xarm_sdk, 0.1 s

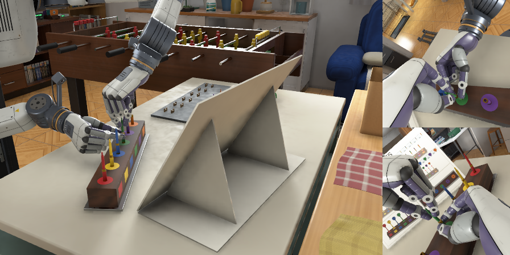R 438 127 73, 62 73 -28, 76 -65 0, 0, tips 15 37 124, 16 54 125, 6 45 65, -10 42 57, -22 41 52. L 444 134 108, 2 1 -100, 31 95 2, 0, tips 15 -40 125, 17 -55 125, 7 -45 63, -10 -42 56, -22 -42 51. Base. Camera 1098 -397 448, -58 71 -40, 78 63 0
right.set_servo_cartesian([438.4, 127.1, 73.4, 179.8, -73.9, 49.9])
right.set_gripper_position(0)
right.move_thumb(15.1, 36.5, 124.3)
right.move_index(16.2, 54.5, 125.5)
right.move_middle(6.1, 44.9, 64.9)
right.move_ring(-10.2, 42.4, 57.3)
right.move_little(-21.7, 40.9, 52.4)
left.set_servo_cartesian([444.1, 134.4, 108.3, 178.8, 0.9, 162.1])
left.set_gripper_position(0)
left.move_thumb(15.3, -39.5, 124.7)
left.move_index(16.8, -55.3, 125.3)
left.move_middle(6.5, -44.6, 63.1)
left.move_ring(-9.7, -42.1, 55.9)
left.move_little(-21.9, -42.0, 50.7)
base.move(0.0, 0.0, 0.0)

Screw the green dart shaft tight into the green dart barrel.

right.set_servo_cartesian([439.2, 127.6, 73.2, 179.8, -73.9, 50.0])
right.set_gripper_position(1)
right.move_thumb(16.1, 43.1, 121.9)
right.move_index(16.9, 48.8, 123.4)
right.move_middle(6.1, 44.4, 64.7)
right.move_ring(-10.5, 41.8, 57.8)
right.move_little(-21.1, 40.1, 53.1)
left.set_servo_cartesian([444.0, 133.9, 108.2, 178.8, 0.3, 134.2])
left.move_thumb(16.2, -49.9, 121.3)
left.move_index(18.0, -46.3, 122.1)
left.move_middle(6.5, -44.1, 63.3)
left.move_ring(-9.8, -41.5, 56.7)
left.move_little(-21.6, -42.0, 50.6)
